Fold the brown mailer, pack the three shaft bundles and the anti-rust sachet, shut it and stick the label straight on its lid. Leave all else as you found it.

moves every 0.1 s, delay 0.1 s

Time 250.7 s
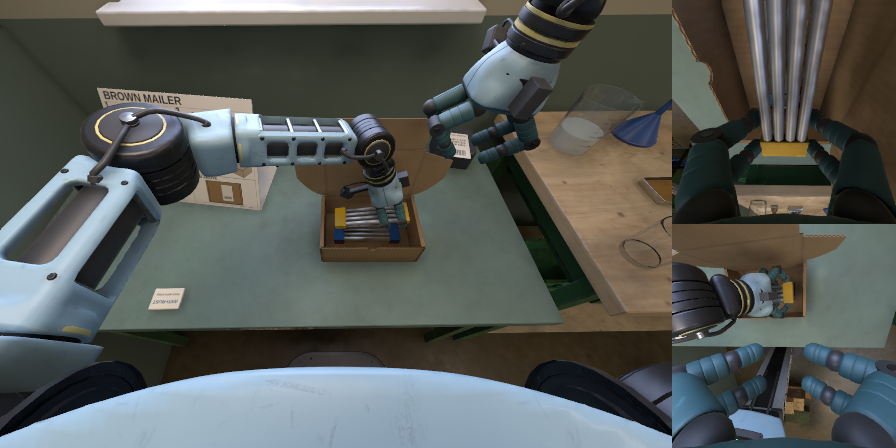C557 R542560319486599500599514495033t519475609i519525609m481525609r481475610e608520271 L532623333536593500499500600039t519528630i519473630m481469631r481532631e443553306 E500557

L499528498
L499521498
L499517498
L498510499
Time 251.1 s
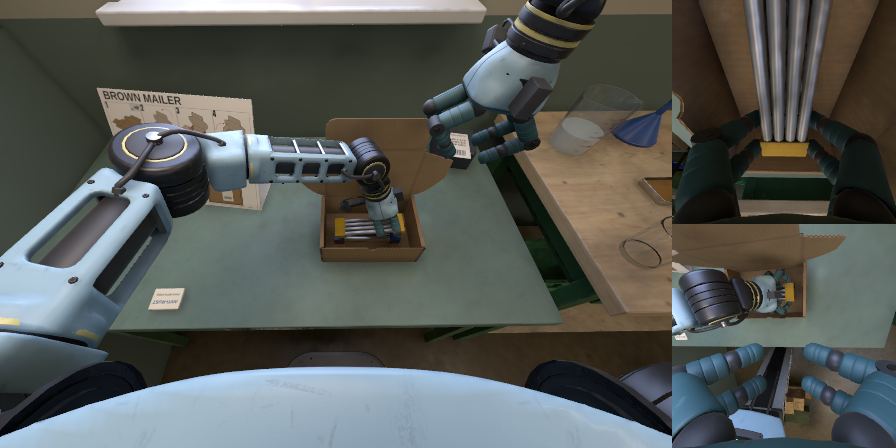C557 R542560319486599500599514495033t519475609i519525609m481525609r481475610e608520271 L532631333536593500500501600039t519528630i519474630m481469631r481532631e444557306 E500557

hold
hold
hold
hold
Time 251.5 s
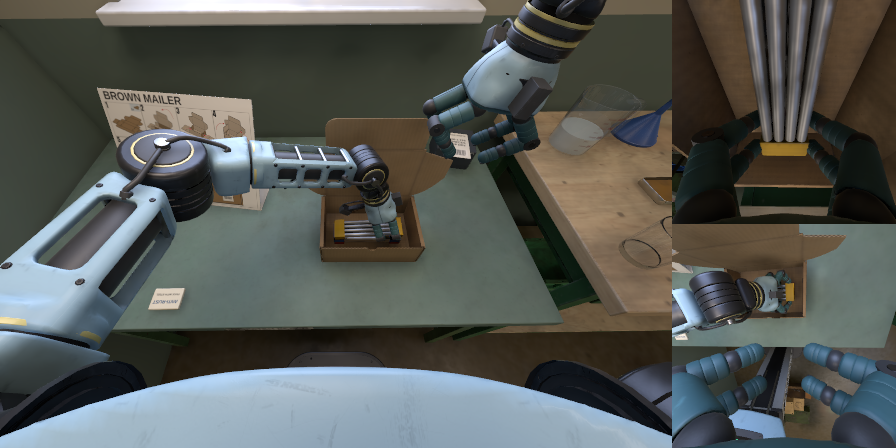C557 R542560319486599500599514495033t519475609i519525609m481525609r481475610e608520272 L532633333535594500499500600037t519527630i519474630m481469631r481532631e444558306 E500557

Lt500479494m500545477
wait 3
L498498499i500535483m500544478
hold
hold
L500500499500500503500t500489498i500519494m500524493r500475493
L500500499500500507500t500501500i500501500m500501500r500501500
L501501499500500510500t500502500i500498500m500498500r500502500
L501500498500500511500t500503500i500496500m500496500r500503500
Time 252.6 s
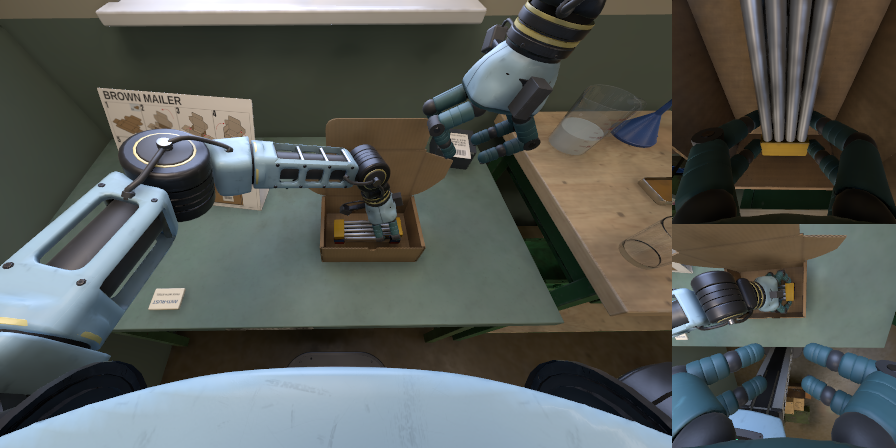C557 R542560319486599500599514495033t519475609i519525609m481525609r481475610e608520272 L532633334532595500499500600041t519529630i519473631m481468631r481534631e448558305 E500557

L501500498500500512500t500510500i500488500m500490500r500509500
L501499499500500512500t500513500i500485500m500488500r500511500
L501500499500500512500t500510500i500488500m500493500r500505500
L501499499501500511500t500504500i500495500m500498500
